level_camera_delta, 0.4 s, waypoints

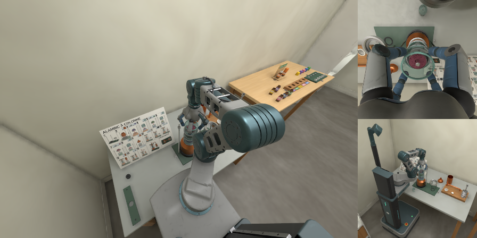R 74 545 434, 0 100 0, -97 0 25, 78, tips 0 -48 157, 49 0 157, 0 49 158, -48 0 158. Base. Camera 836, 0 75 67, 100 0 0

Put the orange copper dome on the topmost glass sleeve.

R500500500500500500532t500483501i517500500m500515500r482500500
